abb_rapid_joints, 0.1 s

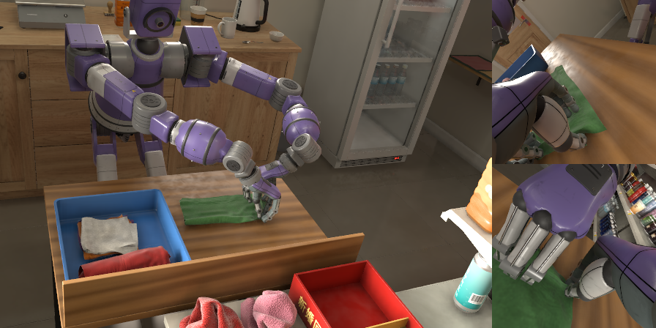R joints 112 -22 -90 28 99 -48 -39, 588 253 17, 12 -2 -99, 18 98 0, 0, tips 15 40 125, 19 53 126, 4 49 126, -13 47 122. L joints 100 61 -75 79 124 -78 -94, 499 273 18, 5 -12 -99, 22 97 -11, 36, tips 14 -21 124, 21 -73 126, 4 -72 125, -12 -73 121. Torso joints 339. Base. Camera 1634 -404 927, -75 41 -52, 39 91 16
T_ROB_R: MoveAbsJ [111.9,-21.9,-90.1,27.6,98.6,-48.4,-38.8], vmax, fine, tool0;
T_ROB_R: g_MoveTo 0.0;
T_ROB_R: Set_thumb [15.0,39.5,125.4];
T_ROB_R: Set_index [19.5,52.6,126.2];
T_ROB_R: Set_middle [4.2,48.9,126.2];
T_ROB_R: Set_ring [-12.9,46.7,121.9];
T_ROB_L: MoveAbsJ [99.8,61.1,-75.3,79.3,124.0,-78.2,-94.3], vmax, fine, tool0;
T_ROB_L: g_MoveTo 36.2;
T_ROB_L: Set_thumb [13.7,-21.1,124.1];
T_ROB_L: Set_index [20.7,-72.5,125.6];
T_ROB_L: Set_middle [4.1,-72.1,125.0];
T_ROB_L: Set_ring [-12.3,-72.9,121.4];
Set_torso [338.8];
Set_base [0.0,0.0,0.0];

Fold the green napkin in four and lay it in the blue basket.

T_ROB_R: MoveAbsJ [111.9,-22.0,-90.1,27.4,98.6,-48.4,-39.0], vmax, fine, tool0;
T_ROB_R: Set_thumb [17.2,63.2,115.6];
T_ROB_R: Set_index [19.5,38.0,120.8];
T_ROB_R: Set_middle [4.8,41.0,122.1];
T_ROB_R: Set_ring [-12.8,47.4,121.1];
T_ROB_L: MoveAbsJ [98.9,63.0,-75.0,81.9,124.0,-75.2,-91.5], vmax, fine, tool0;
T_ROB_L: g_MoveTo 35.4;
T_ROB_L: Set_thumb [15.7,-22.1,125.1];
T_ROB_L: Set_index [20.6,-72.3,125.7];
T_ROB_L: Set_ring [-12.7,-72.3,121.7];
Set_base [0.0,0.1,0.0];
